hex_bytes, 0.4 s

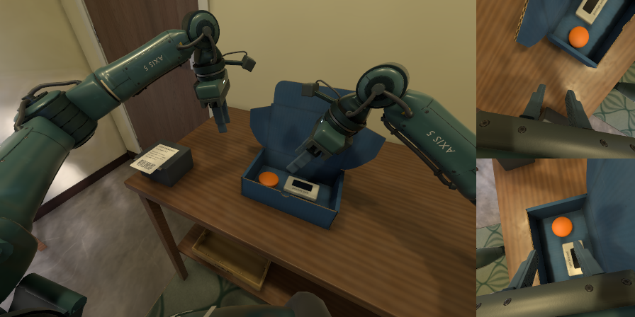R 138 284 349, -41 89 22, 47 0 88, 59. L -37 246 452, 17 98 3, -14 6 -99, 34. Base. Head 18 39. Camera 418, 0 63 78, 100 0 0

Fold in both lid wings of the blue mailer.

4C180E47B7FD68E7ED8C39314DA7A9729754AF6AFC800800800800800
